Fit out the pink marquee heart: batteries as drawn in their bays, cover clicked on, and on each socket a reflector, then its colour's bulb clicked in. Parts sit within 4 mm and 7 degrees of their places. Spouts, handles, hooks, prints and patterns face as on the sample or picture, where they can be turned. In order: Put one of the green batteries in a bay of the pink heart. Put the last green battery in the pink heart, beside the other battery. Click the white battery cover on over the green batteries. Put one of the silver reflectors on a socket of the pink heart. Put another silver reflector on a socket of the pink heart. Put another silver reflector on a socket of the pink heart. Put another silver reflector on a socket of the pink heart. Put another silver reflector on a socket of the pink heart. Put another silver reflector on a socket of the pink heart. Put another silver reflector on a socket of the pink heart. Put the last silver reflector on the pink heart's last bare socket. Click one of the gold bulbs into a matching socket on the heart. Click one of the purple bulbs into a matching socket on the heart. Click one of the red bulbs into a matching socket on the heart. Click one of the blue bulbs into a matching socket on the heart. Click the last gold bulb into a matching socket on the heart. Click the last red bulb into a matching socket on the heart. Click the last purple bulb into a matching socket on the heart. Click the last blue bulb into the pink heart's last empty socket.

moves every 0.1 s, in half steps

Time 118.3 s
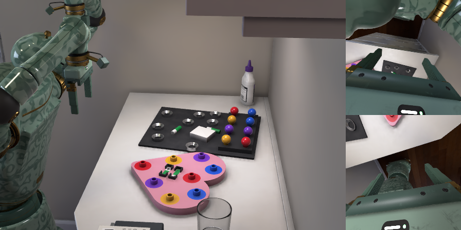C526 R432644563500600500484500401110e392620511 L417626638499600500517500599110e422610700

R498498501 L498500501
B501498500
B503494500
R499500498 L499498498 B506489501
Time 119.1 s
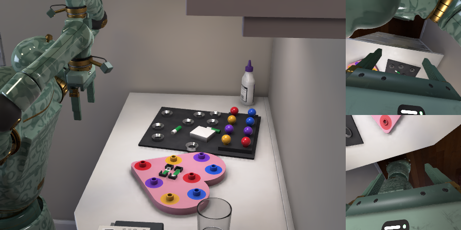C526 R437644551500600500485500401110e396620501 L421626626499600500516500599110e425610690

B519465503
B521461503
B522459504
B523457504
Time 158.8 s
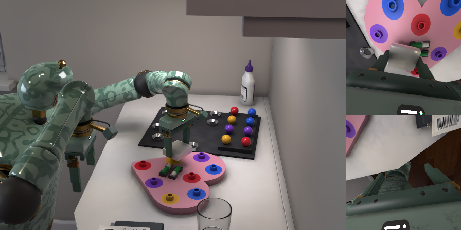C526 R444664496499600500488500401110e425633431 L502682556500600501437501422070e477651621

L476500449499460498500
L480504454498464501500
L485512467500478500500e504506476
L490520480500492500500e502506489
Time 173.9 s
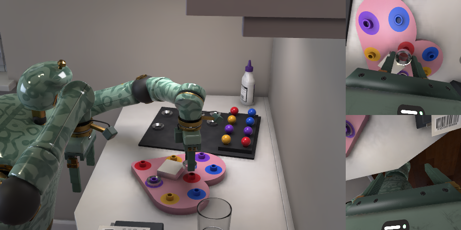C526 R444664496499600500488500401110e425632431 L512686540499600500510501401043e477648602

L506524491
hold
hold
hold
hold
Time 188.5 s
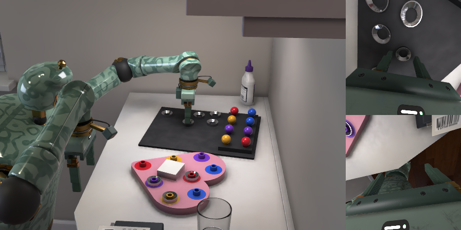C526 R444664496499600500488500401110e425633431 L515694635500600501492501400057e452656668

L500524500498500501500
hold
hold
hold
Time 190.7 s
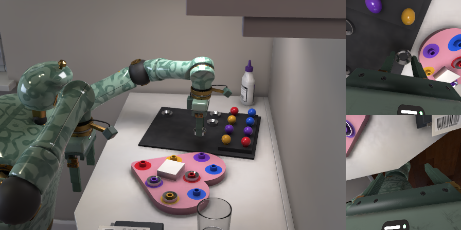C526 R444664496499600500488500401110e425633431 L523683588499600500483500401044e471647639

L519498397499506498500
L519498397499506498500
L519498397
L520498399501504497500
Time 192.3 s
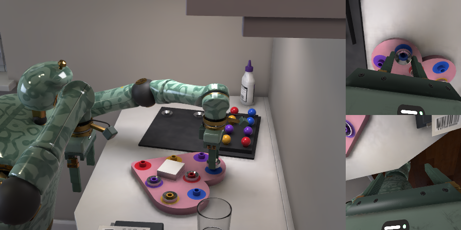C526 R444664496499600500488500401110e425633431 L530690550500600500475500403044e477649598

L501526502
L499522503
L498512501
L497504499
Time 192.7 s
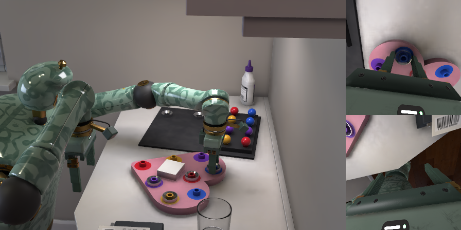C526 R444664496499600500488500401110e425633431 L531694550500600500475500403044e478652600

hold
hold
L499502498502500499510
L499502498502500499507
L498500501
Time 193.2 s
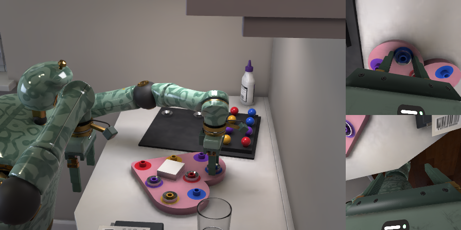C526 R444664496499600500488500401110e425633431 L531695550500600500475500403051e478652600

hold
L498488501
L499470503
L500458526500496500500
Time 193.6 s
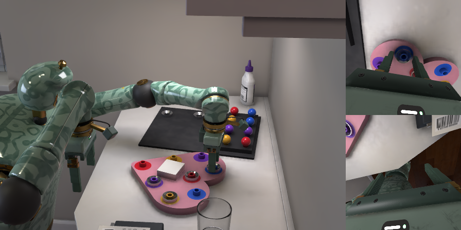C526 R444664496499600500488500401110e425633431 L531691551500600500476500403051e478651599

L503458563498488501500
L504470595498482501500
L505484611500480500500e498498592
L505494614500480500500
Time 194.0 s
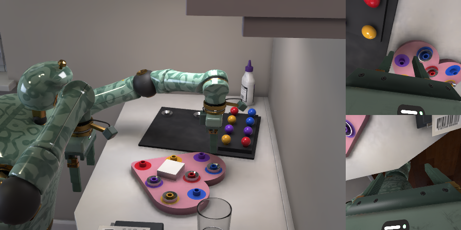C526 R444664496499600500488500401110e425633431 L532686570501600500488500401051e477647613

L506498613500480500500
L506500613501478502505
L506500615501478502500
L506500615500480500500
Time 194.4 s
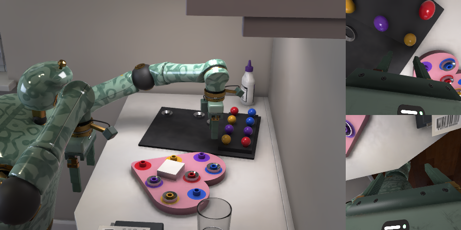C526 R444664496499600500488500401110e425633431 L534686594500600500503500400056e474648630

L505498614500480500500
L506498613500480500500
L506498613500480500500
L506500613500480500500
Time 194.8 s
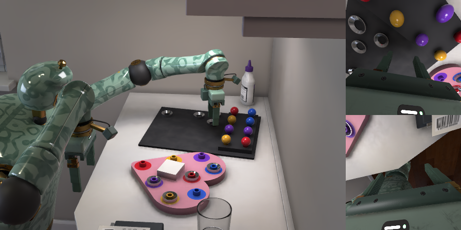C526 R444664496499600500488500401110e425633431 L536686618500600499518499402056e470649642

L506502613500480500500
L505512589500484500500
L503526553
L500528519503498501500
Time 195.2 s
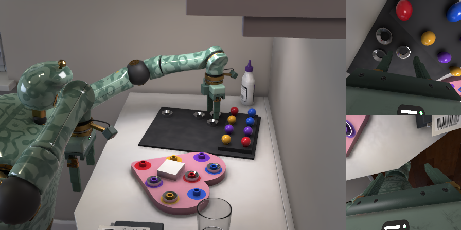C526 R444664496499600500488500401110e425633431 L538690634500600499527499404056e467650647

L500514504
hold
hold
hold
L497518495
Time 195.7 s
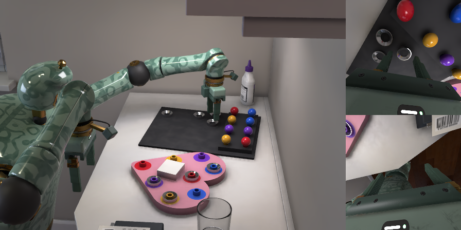C526 R444664496499600500488500401110e425633431 L538691635500600500527500404056e468651648

L496536493
L496538498
L497524499
L499510498
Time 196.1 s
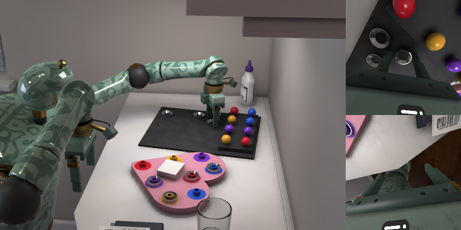C526 R444664496499600500488500401110e425633431 L537698634500600500527500404056e467655650

hold
hold
L498498501500500500485
hold
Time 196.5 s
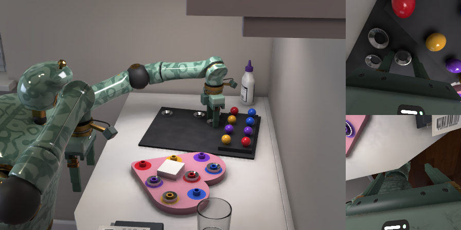C526 R444664496499600500488500401110e425633431 L537698633500600500527500404043e467655650

hold
hold
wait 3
L498480501
L495462496
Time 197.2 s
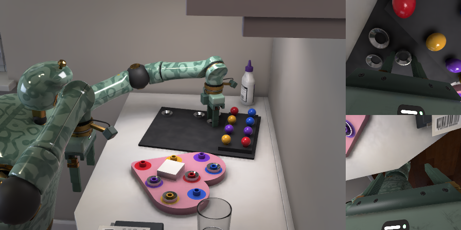C526 R444664496499600500488500401110e425633431 L537697634500600500527500404043e467655650

L482444476499506498500
L466438455500512500500
L449450436500516500500
L437470422500516500500
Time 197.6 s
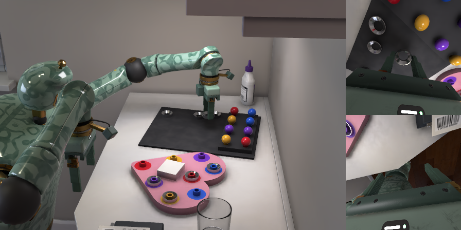C526 R444664496499600500488500401110e425633431 L531686625501600500520500402043e464649651

L432486418498516501500e489506517
L433494415498516501500e498508508
L432498413498516501500
L431498411500516500500
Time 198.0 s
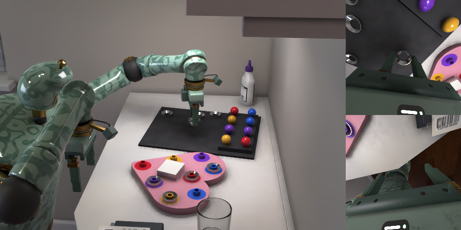C526 R444664496499600500488500401110e425633431 L517684608501600500509500400043e463649653

L431500411501516502500
L432500413499516503500
L432500413498516501500
L432500413498516501500
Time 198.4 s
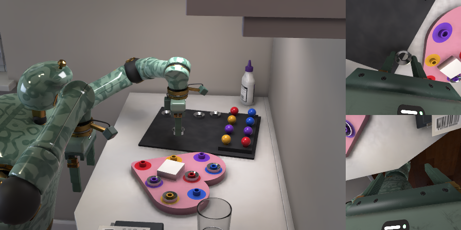C526 R444664496499600500488500401110e425633431 L503684590501600501497501400043e466649650

L433500412498516501500
L433500412498516501500
L432500410498516501500
L432500413500516500500
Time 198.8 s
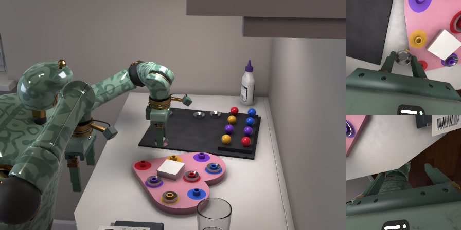C526 R444664496499600500488500401110e425633431 L488684572501600500486500401043e471649640

L433502415500516500500
L439506420498516501500
L457520445498510501500
L478530474498504501500
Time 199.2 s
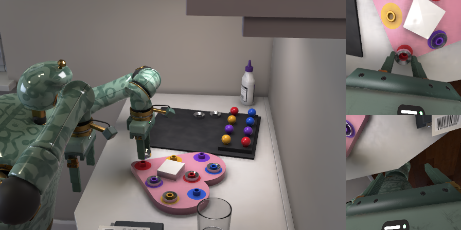C526 R443664496499600500488500401110e425633431 L476686557501600501476501403043e476650627

L493522493
L499508498
L499500498
hold
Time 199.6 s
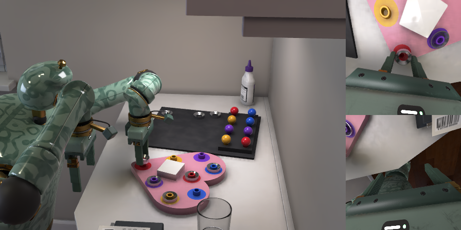C526 R444664496499600500488500401110e425633431 L475689556500600500475500403043e477652627

hold
L499500503
L499502506
L499504506
L498506504
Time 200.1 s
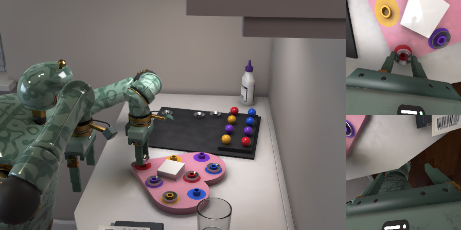C526 R444664496499600500488500401110e425633431 L475689556500600500475500403043e477653627

L498514501
L498522501
L498520501
L500514500
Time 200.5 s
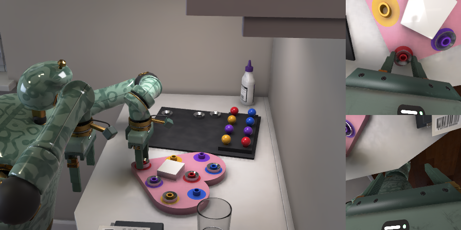C526 R444664496499600500488500401110e425633431 L475693557500600500475500403043e477655628

L500506500e503512498
hold
hold
hold
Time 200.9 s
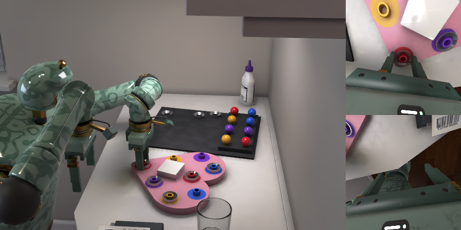C526 R444664496499600500488500401110e425633431 L476694557500600500475500403043e477657628

L498500501500500500508
hold
hold
hold
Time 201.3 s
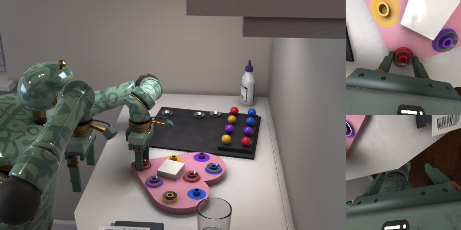C526 R444664496499600500488500401110e425633431 L475694557500600500475500403051e477657628

L498488501
L499472503500498500500
L510462520500494500500
L528464554500492500500
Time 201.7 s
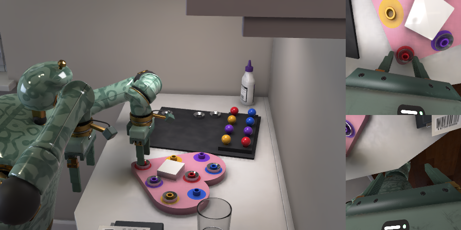C526 R443664496499600500488500401110e425633431 L477688560500600500478500402051e476654629

L542474583500490500500
L548488595500490500500
L549496597501490502500
L550498596501492502500
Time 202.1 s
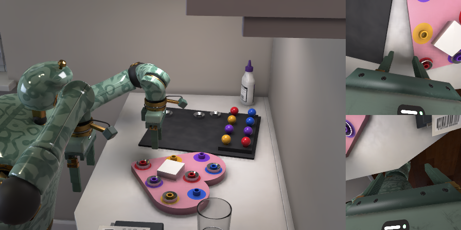C526 R444664496499600500488500401110e425633431 L488686579499600500485500401051e469652645

L550500599500492500506
L550500599502490499500
L550500599502490499500
L551498598502490499500
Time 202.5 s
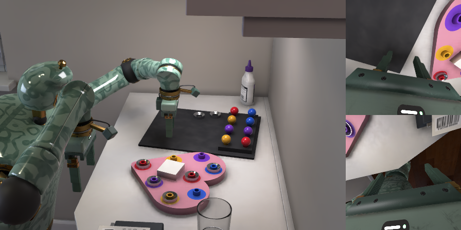C526 R444664496499600500488500401110e425633431 L499686600500600500491499400057e461652657

L551498598500490500500
L551498598502490499500
L551500598502490499500
L551500598502490499500
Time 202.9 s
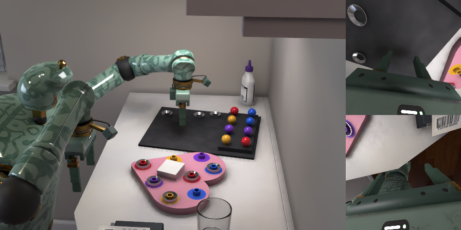C526 R444664496499600500488500401110e425633431 L510686620499600499499499400057e455652663

L551500598502490499500
L551498598502490499500
L550500596502492499500
L552502595502492499500
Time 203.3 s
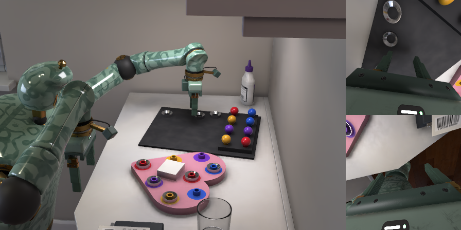C526 R444664496499600500488500401110e425633431 L521687640499600499505499400057e454652664

L543510577502492499500
L524526544502492499500
L509528518
hold
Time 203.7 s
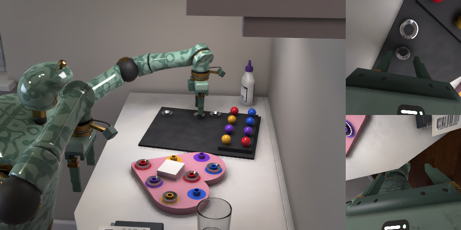C526 R444664496499600500488500401110e425633431 L526691649499600499510499400057e456653663

L500502500
hold
hold
L500516500502500499500
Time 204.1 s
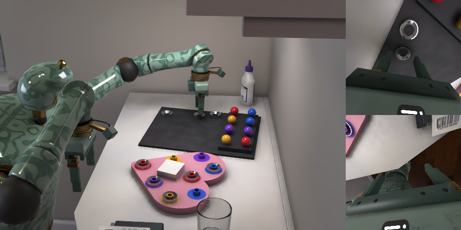C526 R444664496499600500488500401110e425633431 L526692649500600500510500400057e456653663

L500532500
L498532501
L498520501
L498508501
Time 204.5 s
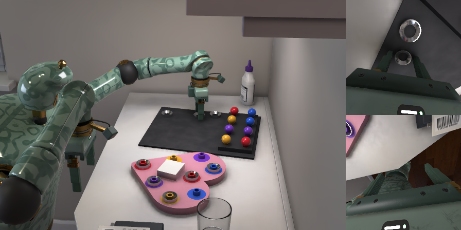C526 R444664496499600500488500401110e425633431 L526697649500600500510500400057e456657664

hold
hold
L500498500500500500484
hold
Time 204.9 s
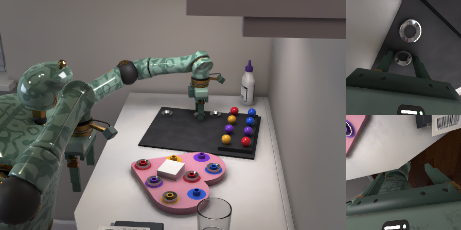C526 R444664496499600500488500401110e425633431 L526698649500600500510500400044e456657664

hold
hold
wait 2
L496482498
L495464492500498500500
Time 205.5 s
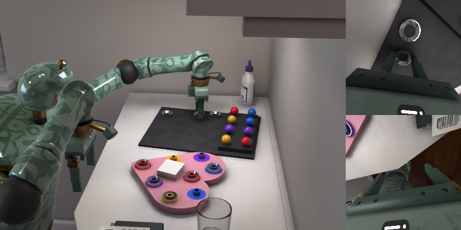C526 R444664496499600500488500401110e425633431 L526695649500600500510500400044e456656664

L488446467500488500500
L482440440500476500500
L474450416500472500500
L471466404500470500500
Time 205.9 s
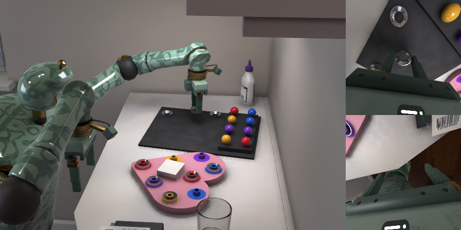C526 R444664496499600500488500401110e425633431 L522685636500600501526501403044e456651662

L470480398500470500500
L469488396500470500500
L469496396500470500500
L468498395497470499500
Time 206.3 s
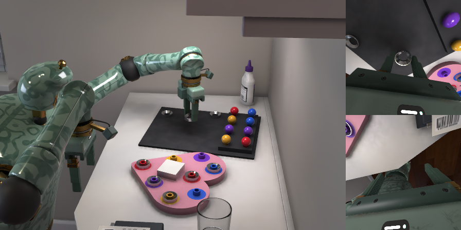C526 R444664496499600500488500401110e425633431 L516683617501600501544501410044e460650658

L468500395497470499500
L469500396500470500500
L469500396500472500500
L469500396499472498500e539514446
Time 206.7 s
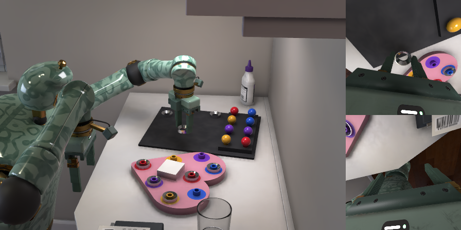C526 R444664496499600500488500401110e425633431 L508683592501600501564501423044e467652649

L469498396499470498500
L469500396498470501500e534504435
L470502398498470501500e529498434
L471508407499472498500
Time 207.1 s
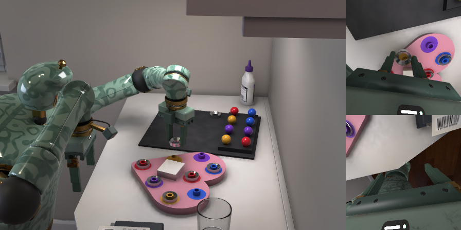C526 R444664496499600500488500401110e425633431 L502684571500600501579501439044e474652636

L480520437499482498500
L490530470
L497522492
hold
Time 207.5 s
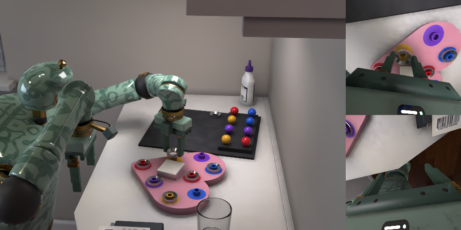C526 R444664496499600500488500401110e425633431 L500688564500600500583500444044e477656630

hold
L498500501
hold
L500506504
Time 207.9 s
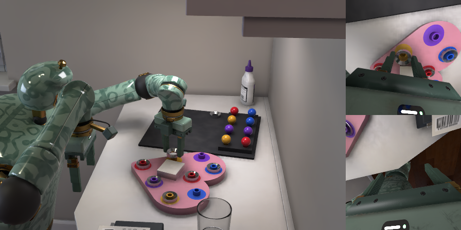C526 R444664496499600500488500401110e425633431 L500688564500600500582500443044e477656630

L500512504
L500520504
L501524502
L500520500
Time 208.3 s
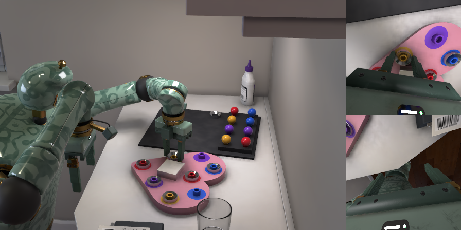C526 R444664496499600500488500401110e425633431 L500693565500600500583500444044e477659631

L500514500
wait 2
L497502499
hold
L497502499500500500510
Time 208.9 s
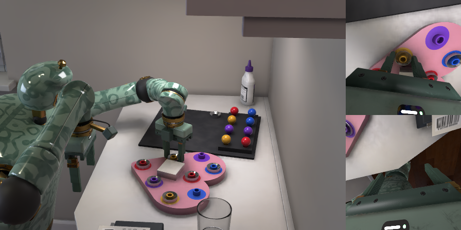C526 R444664496499600500488500401110e425633431 L500694565500600500583500444044e477660631

L498502501500500500507
hold
hold
L497494499
